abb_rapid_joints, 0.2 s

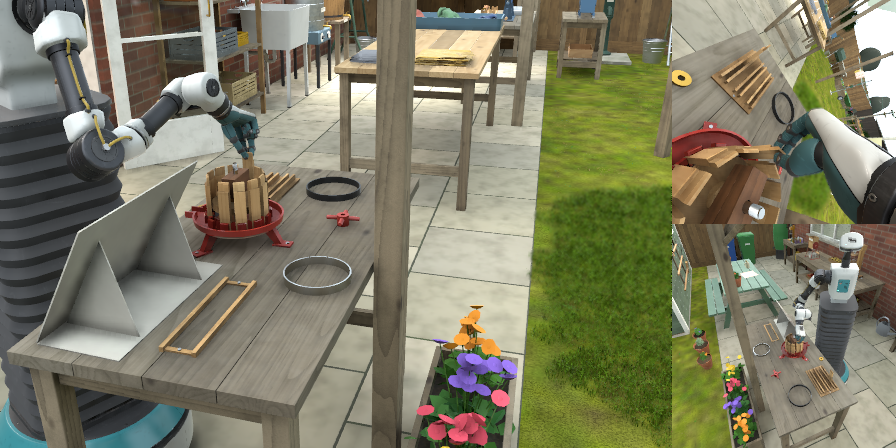R joints -13 32 129 21 -70 -16, 390 -325 975, 18 -31 -93, 87 49 0, 2, tips 15 37 125, 23 54 126, 6 54 125, -10 42 58, -22 41 52. Torso joints 461. Base. Camera -606 -1721 1509, 63 67 -40, 72 -69 -1
MoveAbsJ [-13.3,31.6,128.9,21.2,-69.7,-16.0], vmax, fine, tool0;
g_MoveTo 1.8;
Set_thumb [15.3,37.4,124.5];
Set_index [23.3,54.1,125.8];
Set_middle [5.9,54.3,125.4];
Set_ring [-10.1,42.2,57.7];
Set_little [-21.7,41.5,52.4];
Set_torso [460.9];
Set_base [0.0,0.0,0.0];

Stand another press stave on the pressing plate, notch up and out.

MoveAbsJ [-15.1,35.0,129.0,23.9,-67.1,-14.3], vmax, fine, tool0;
g_MoveTo 0.6;
Set_thumb [17.1,46.6,121.6];
Set_index [22.5,48.9,123.8];
Set_middle [5.6,50.1,123.5];
Set_ring [-10.4,41.6,57.6];
Set_little [-21.1,40.7,52.9];
Set_base [0.0,-0.1,0.0];
